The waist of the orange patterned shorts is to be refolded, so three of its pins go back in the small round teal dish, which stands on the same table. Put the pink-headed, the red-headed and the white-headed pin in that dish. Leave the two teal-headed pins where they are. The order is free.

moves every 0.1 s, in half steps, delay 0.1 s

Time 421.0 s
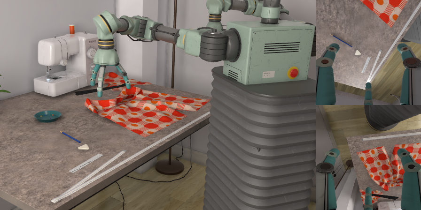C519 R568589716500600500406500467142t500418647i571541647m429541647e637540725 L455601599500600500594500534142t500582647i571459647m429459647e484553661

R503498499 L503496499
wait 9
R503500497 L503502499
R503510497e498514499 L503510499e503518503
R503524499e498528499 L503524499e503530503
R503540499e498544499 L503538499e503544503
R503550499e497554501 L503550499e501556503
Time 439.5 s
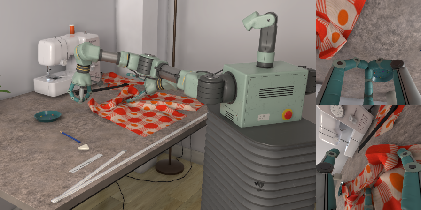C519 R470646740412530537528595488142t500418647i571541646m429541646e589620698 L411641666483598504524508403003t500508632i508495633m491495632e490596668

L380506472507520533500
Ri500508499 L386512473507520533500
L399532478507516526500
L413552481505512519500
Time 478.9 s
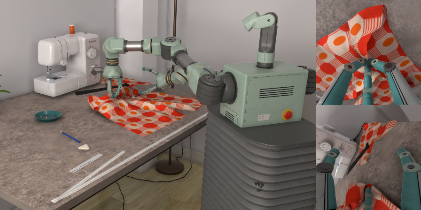C519 R488646771424532556526595481142t500418647i571541647m429541646e595619705 L448641698500600500431500573000t500509648i505495648m495495649e517579682

hold
hold
hold
Rm498508498
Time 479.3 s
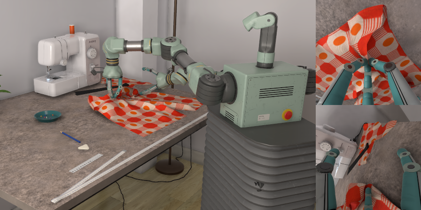C519 R488646771424532556526595481142t500418647i571541647m429541646e595619705 L448641698500600500431500573000t500509648i505495648m495495649e517579682

hold
hold
hold
hold
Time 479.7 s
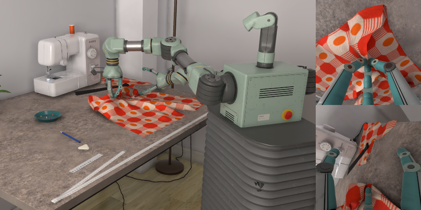C519 R488646771424532556526595481142t500418647i571541647m429541647e595619705 L448641698500600500431500573000t500509648i505495648m495495649e517579682

hold
hold
hold
Rm497508497
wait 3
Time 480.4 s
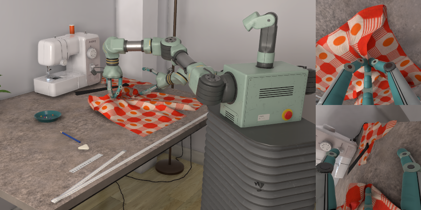C519 R488646771424532556526595481142t500418647i571541647m429541647e595619705 L448641698500600500431500573000t500509648i505495648m495495649e517579682

hold
hold
hold
Ri503506497
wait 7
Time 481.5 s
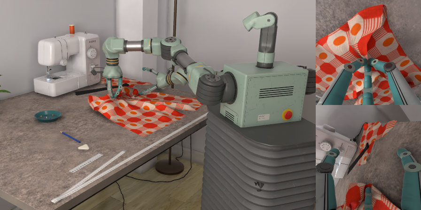C519 R488646771424532556526595481142t500418647i571541646m429541647e596619705 L448641698500600500431500573000t500509648i505495648m495495649e517579682

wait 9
Ri503507498
hold
hold
L518502488509500510500
L533506476517500522500
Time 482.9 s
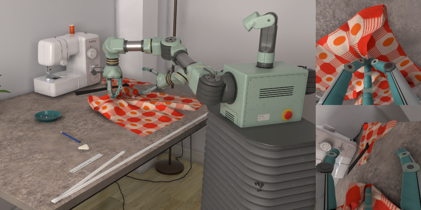C519 R488646771424532556526595481142t500418647i571541647m429541647e595619705 L448641698500600501431499573000t500509648i505495648m495495649e517579682

L548508465523500530500
L552508460524500533500e611492528
L553510458526500534500
Ri502506497 L553512458526498534500
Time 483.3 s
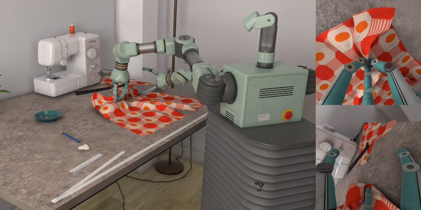C519 R488646771424532556526595481142t500418647i571541647m429541647e595619705 L455642694484598514433479571000t500509648i505495648m495495649e532578687

L553512458524498533500
L548510461523498530500
Rm498508497 L533506470515498521500
L517502483508500512500
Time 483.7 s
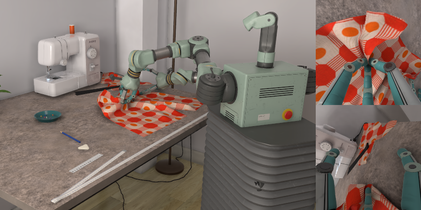C519 R488646771424532556526595481142t500418647i571541646m429541647e595619705 L463645688466590527439457566000t500509648i505495648m495495649e548579690

hold
L503498497
hold
hold
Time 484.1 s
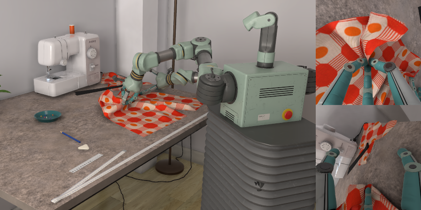C519 R488646771424532556526595481142t500418647i571541646m429541646e595619705 L464645686463588529440454566000t500509648i505495648m495495649e551580690

hold
hold
hold
Ri501506499
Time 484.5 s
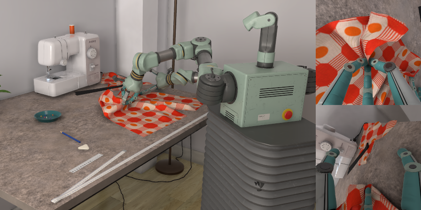C519 R488646771424532556526595481142t500418647i571541646m429541646e595619705 L464645686463588529440454566000t500509648i505495648m495495649e551580690

hold
R509488495 L504498495501504498500
R513450490m499508498 L511502489500512496500
R515418478500498500500i501506498e542454542 L515504482497522492500
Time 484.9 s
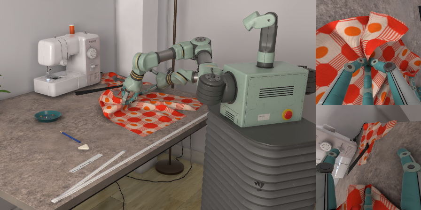C519 R488646770424533556526594481142t500418647i572543646m428543645e595619705 L464645686464589529441454566000t500509648i505495648m495495649e551580690

R517406457500490500500i500499500m501500500 L521504478495528490500
R518424432500482500500i499495501m501494502 L522504476496530488500
R513454411500472500500m501493502 L520508478496530488500
R508476396500466500500 L518512481497526490500
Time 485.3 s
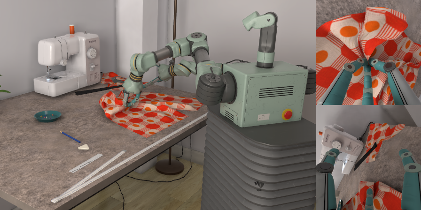C519 R490633763421533552527594482142t500418647i572543646m428545645e604612713 L467646683474591532449459576000t500509648i505495648m495495649e546575688

R507490389500464500500 L517518483497520492500e471486491
R507492384500464500500 L517524483498514495500
R507494383500462500500 L514530486
R505494399500468500500e519490512 L511528489
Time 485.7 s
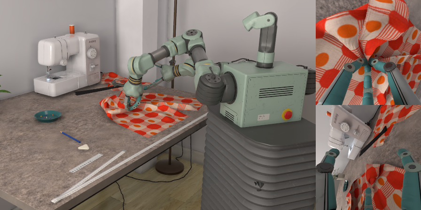C519 R491631745412533535531595488142t500418647i571542646m429541646e612611718 L470650680482593533457462582000t500509648i505495648m495495649e541571687

R504496435498478499500
hold
L503500499
R503496497
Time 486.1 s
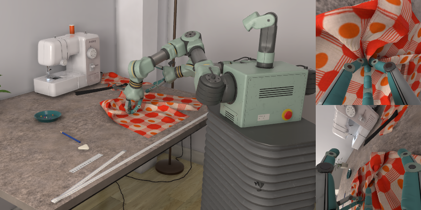C519 R491631734409533524532594491142t500418647i571542646m429541646e615609720 L471653679483593533457462582000t500509648i505495648m495495649e540573687

hold
hold
hold
hold
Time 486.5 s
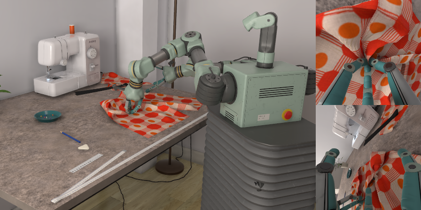C519 R491630734409533523532594491142t500418647i571542646m429541646e615609720 L471654680483593533457463582000t500509648i505495648m495495649e540573687

hold
hold
hold
hold
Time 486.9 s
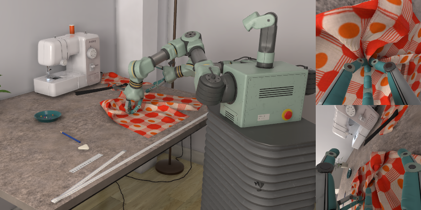C519 R491630734409533523532594491142t500418647i571542646m429541646e615609720 L471654680483593533457463582000t500509648i505495648m495495649e540573687

hold
hold
hold
Lt500476485i473517477m529519475
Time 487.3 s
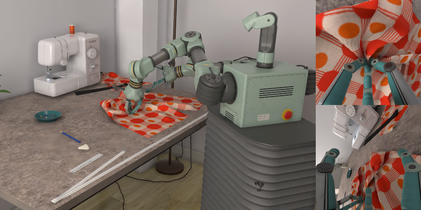C519 R491630734409533523532594491142t500418647i571542646m429541646e615609720 L471654680483593533457463582000t500509648i505495648m495495649e540573687

L501494498t500486491i484511486m517512485
Lt500500497i500502496m500502495
L501488498t500507499i508497499m491497498
L503468499t500508500i509497499m490497499
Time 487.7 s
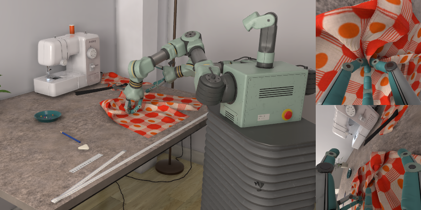C519 R491630734409533523532594491142t500418647i571542646m429541646e615609720 L471653680483593533457463582001t500509646i506495646m494494647e540573687

L502442501500498500500t500507500i508496500
L500422504496490494500t500503500i504498500m496498500
L498416510492480488500m499500500
L496420516486472482500t500499500
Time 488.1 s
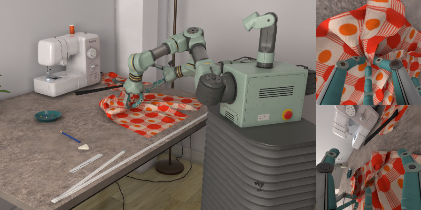C519 R491630734409533523532594491142t500418647i571542646m429541646e615609720 L470644680483593532454464581018t500517646i514492646m485492646e542568686

L495430517484468481500
L497452514489476485500
hold
hold
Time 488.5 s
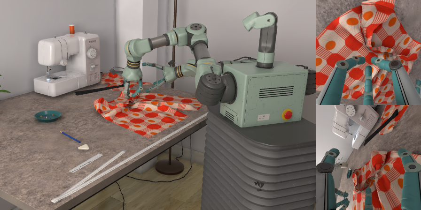C519 R491630734409533523532594491142t500418647i571542646m429541646e615609720 L470634683488597522439475575017t500516646i514492646m485492646e544564684

L501494498500498500500
hold
hold
hold
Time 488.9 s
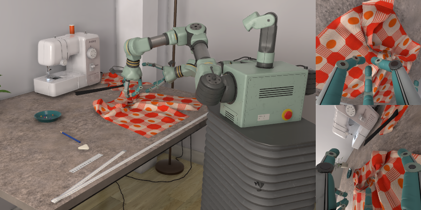C519 R491630734409533523532594491142t500418647i571542646m429541646e615609720 L470634683489597522437476574017t500516646i514492646m485492646e544564684

hold
hold
Li500500501
Lt500508503i507496503m494496503
Lt500528507i524486507m476486507
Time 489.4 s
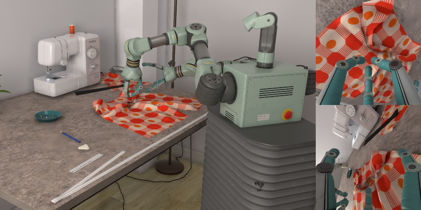C519 R491630734409533523532594491142t500418647i571542646m429541646e615609720 L469634683489597522438476574017t500516646i515491647m485492646e544564684

Lt500546505i543475504m457475504
Lt500552498i548473497m452472497
Lt500539494i535480494m465479494
Lt500522494i519489494
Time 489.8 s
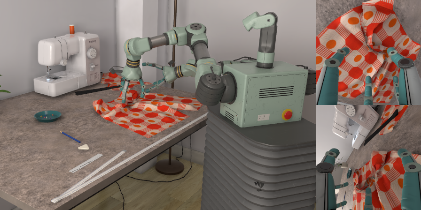C519 R491630734409533523532594491142t500418647i571542646m429541646e615609720 L469634683489597522438476574120t500568651i559466651m441466651e544564684

hold
hold
hold
L496498505494504498500t500495500i497502499m502502499
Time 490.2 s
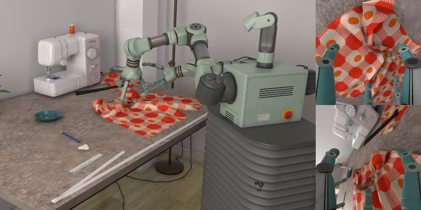C519 R491630734409533523532594491142t500418647i571542646m429541646e615609720 L469634683489597522438476574142t500582647i571459647m430459647e544564684

L489498513490506494500t500486500i490506500m510506499
L483500517486508492500i490506500
L480500518486508492500t500490500i490506500m509505500
L480498518486510492500t500494500i490506500m510506500
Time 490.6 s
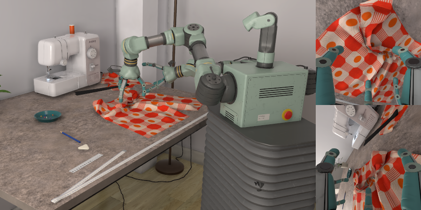C519 R491630734409533523532594491142t500418647i571542646m429541646e615609720 L467634685493598517439482578124t500569647i561465647m439465647e541565684

L479498520485510494500t500496500i490506500m511506500
L479498520485510494500t500496500i490506500m510506500
L479500520485508494500t500494500i490506500m510506500
L480500518486510492500t500493500i490506500m510506500
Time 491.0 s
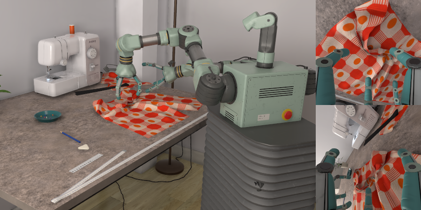C519 R491630734409533523532594491142t500418647i571542646m429541646e615609720 L464634688497600508443492582102t500563647i549472647m451471647e536566684

L480500518486510492500t500492500i490506499m510506499
L480498518486510492500t500491500i490506495m510506495
L479498520486508492500t500491500i490506491m510506491
L479500520484510492500t500491499i488506487m512507487
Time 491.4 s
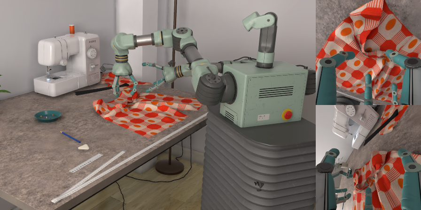C519 R491630734409533523532594491142t500418647i571542646m429541646e615609720 L460635691502600499448502585075t500553647i536479644m464479644e530568683

L482504519482510491500t500489495i490506490m510506490
L482506519482512491500t500488492i491505495m509505495
L483508517480512490500t500488489i491505498m509505498
L483510517480512490500t500487491i490506500m510506500
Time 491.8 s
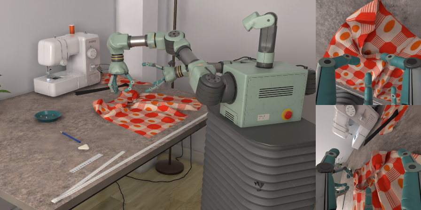C519 R491630734409533523532594491142t500418647i571542646m429541646e615609720 L456636694508599489454514588046t500538641i524486633m476486633e521572682

L483514515482512491500t500490494i495503500m504503500
L486516514489508496500t500493497i496503500m504502500
L489518511t500495499i497501500m503501500
L494520509t500496500i498501500
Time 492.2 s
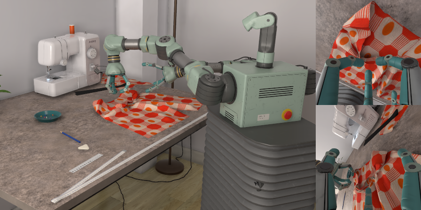C519 R491630734409533523532594491142t500418647i571542646m429541646e616609720 L453639697511597479460524588027t500526633i517491633m483490633e512578680

L496522505500500500500t500495500
L497524503t500494500
L499526502t500497500
L502526501t500498499i496502498m504502498
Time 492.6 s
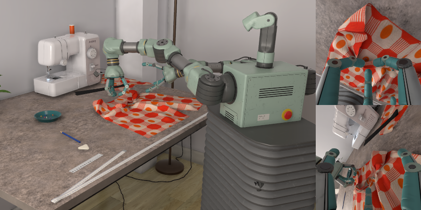C519 R491630734409533523532594491142t500418647i571542646m429541646e616609720 L452643698511597478460524588021t500520633i515491633m485491633e509581679

L503526499t500498500i499500500m500501500
L505524498t500497499i497502498m502502498
L503526497t500498501i502499501m498499501
L505526498
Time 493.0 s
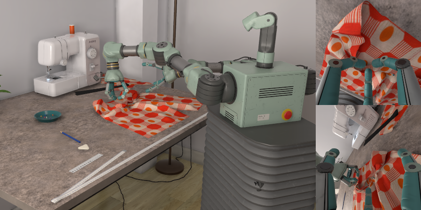C519 R491630734409533523532594491142t500418647i571542646m429541646e616609720 L452648698511597478460524588016t500517632i513492632m487493632e509584680

L503524497i502499501
L503516497
Lt500500499
hold
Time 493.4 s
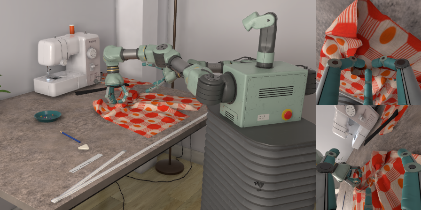C519 R491630734409533523532594491142t500418647i571542646m429541646e616609720 L452652698511597478460524588018t500517633i515491633m485491633e510587681

hold
hold
hold
L503496497
L504496495
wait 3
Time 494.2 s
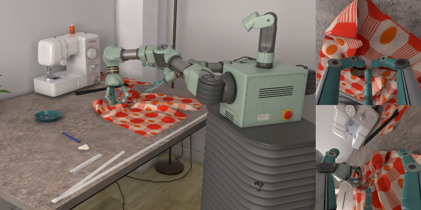C519 R491630734409533523532594491142t500418647i571542646m429541646e616609720 L452652698511597478460524588018t500517632i515491633m485491633e510587681

L511506489
L519516479
L528520472
L534514468
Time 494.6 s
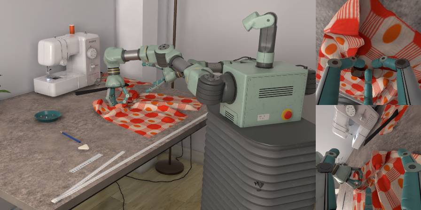C519 R491630734409533523532594491142t500418647i571542646m429541646e616609720 L454654696511597478460524588018t500517632i515491633m485491633e512587682

L537510467
L534508468e532490512
L524506477
hold
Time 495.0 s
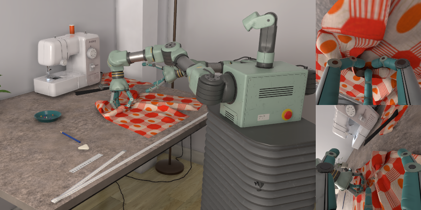C519 R491630734409533523532594491142t500418647i571542646m429541646e616609720 L459657691511597479460524588018t500517632i515491633m485491633e519585685

L507498494
hold
hold
hold
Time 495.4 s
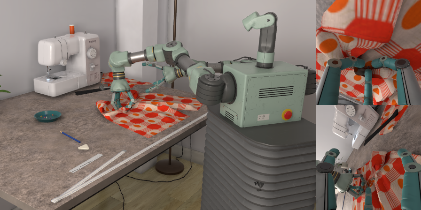C519 R491630734409533523532594491142t500418647i571542646m429541646e615609720 L460657690511597478460524588018t500517632i515491633m485491633e521584685

hold
L513498494506502502500
L523498492511504504500
L525500491520506508500
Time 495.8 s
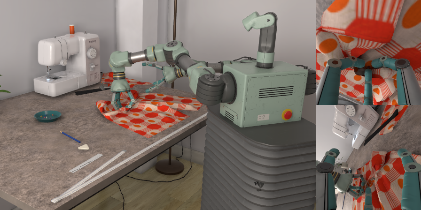C519 R491630734409533523532594491142t500418647i571542646m429541646e616609720 L461657690511597480460523589018t500517632i515491633m485491633e521584685

L518502492525508512500
L510502495522506511500
L503500497
hold
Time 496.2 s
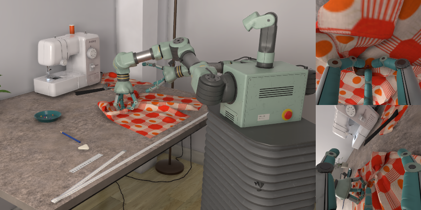C519 R491630734409533523532594491142t500418647i571542646m429541646e616609720 L463658689505600492463509592018t500517632i515491633m485491633e528580687

hold
hold
hold
hold
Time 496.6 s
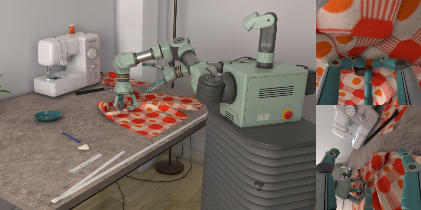C519 R491630734409533523532594491142t500418647i571542646m429541646e615609720 L463658689504600493463508593018t500517632i515491633m485491633e528580687

hold
hold
hold
hold
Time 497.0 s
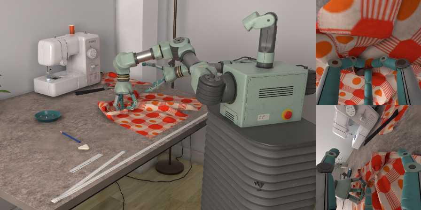C519 R491630734409533523532594491142t500418647i571542646m429541646e615609720 L463658689504600493463508593018t500517632i515491633m485491633e528580687

hold
L503498497500502500500t500495500i496503500m504503500
L506498496
L506500496i495502500m505503500
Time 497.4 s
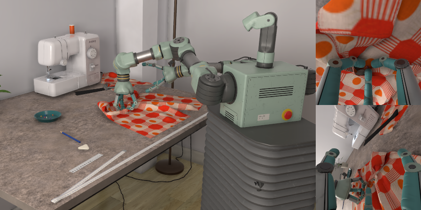C519 R491630734409533523532594491142t500418647i571542646m429541646e615609720 L463658689504600492463509593014t500514632i513493633m487492633e528580687

L506498496t500496500i495502500m505502500
L506498496499500502500t500496500i495502500m505502500
L503498497t500496501i495503500m505502500
Lt500496500i500500499m500500499
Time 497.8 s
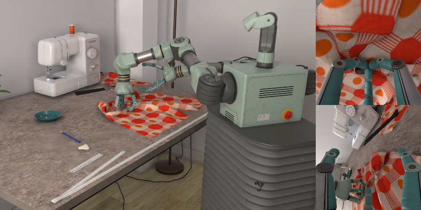C519 R491630734409533523532594491142t500418647i571542646m429541646e615609720 L464658688504600492464509593004t500509632i509495634m491495633e529580687

Lt500495500
Lt500495500m500499499
Lt500495500
Lt500499499i499501499m501501499
